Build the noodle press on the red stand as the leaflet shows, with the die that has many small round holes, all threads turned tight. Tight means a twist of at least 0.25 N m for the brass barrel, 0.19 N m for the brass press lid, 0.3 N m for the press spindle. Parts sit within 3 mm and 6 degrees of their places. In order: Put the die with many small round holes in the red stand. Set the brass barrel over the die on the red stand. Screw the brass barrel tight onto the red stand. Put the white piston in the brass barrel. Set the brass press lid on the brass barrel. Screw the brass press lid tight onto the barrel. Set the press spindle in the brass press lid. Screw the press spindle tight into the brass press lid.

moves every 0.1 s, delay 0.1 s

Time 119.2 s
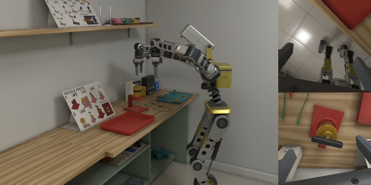C513 R502591838500600500473500404110e562554874 L529577734500600500503500600110e582535686

R507492498
R502497499
hold
hold
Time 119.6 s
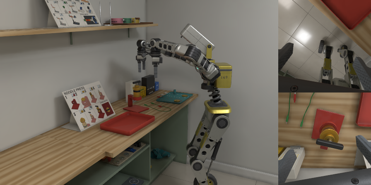C513 R506586837500600500472500404110e564552875 L529577734500600500503500600110e582535686

hold
hold
hold
hold
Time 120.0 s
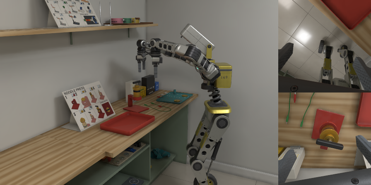C513 R506586837500600500472500404110e564552875 L529577734500600500503500600110e582535686

hold
hold
hold
hold
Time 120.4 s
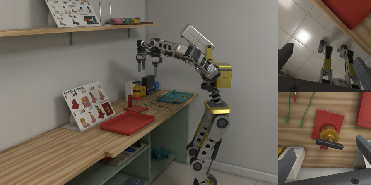C513 R506586837500600500472500404110e564552875 L529577734500600500503500600110e582535686

done
